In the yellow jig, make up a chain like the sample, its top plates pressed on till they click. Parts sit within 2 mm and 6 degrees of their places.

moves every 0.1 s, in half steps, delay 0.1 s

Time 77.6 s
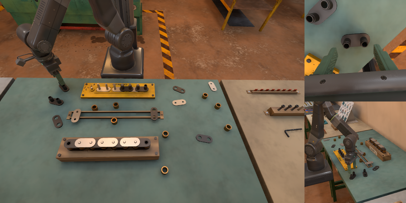C553 R388643383500600500429500570069e436512414

R500500500
R500512500
R502526500
R502538502
R502540500
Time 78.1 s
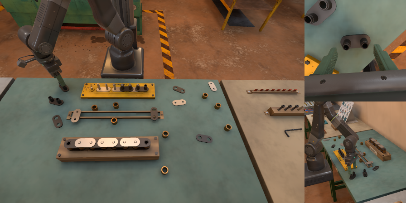C553 R388646382500600500428500570069e435513412

R502534500
R502524500
R502512502
hold
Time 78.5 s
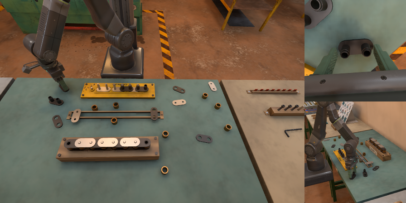C553 R388653382500600500428500570069e430516407

hold
R502498500500500500460
R502500500500500500460
R502500500500500500460
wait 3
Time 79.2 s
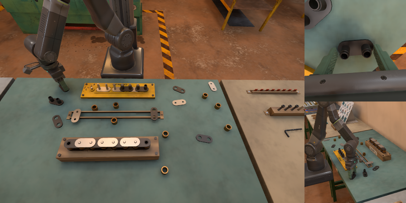C553 R388654382500600500428500570069e430516406

hold
R502498500500500500490
R502498500500500500490
R500498500500500500490
hold
R502498502
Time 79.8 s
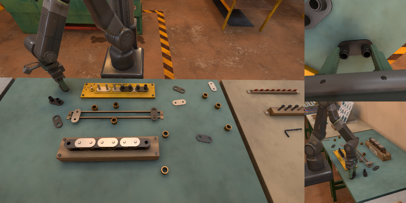C553 R388654382500600500428500570057e430516406

hold
hold
hold
R502482500
R504462501
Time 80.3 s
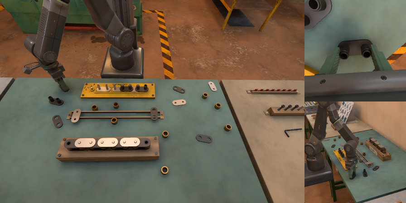C553 R388654383500600500428500570057e430516406

R522440500500492500500
R547430497500482500500
R576442496500474500500
R596462495500468500500
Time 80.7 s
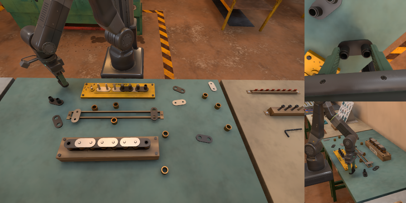C553 R392643382500600500424500565057e439511415

R604472494500462500500
R606474493500460500500
R608480493500462498500
R608484495500462498500
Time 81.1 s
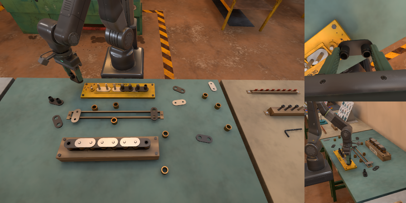C553 R414635381499600500410499543057e454507427

R606490495500462498500
R605496492498462498500
R603500492498464498500
R594502495500466498500
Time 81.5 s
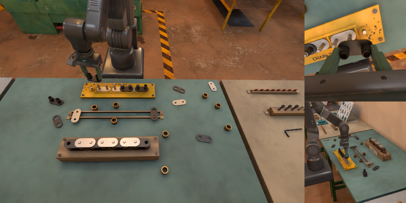C553 R437633379499600500401499516057e459506438

R565512496500476498500
R537520496500486498500
R517516497500494498500
hold
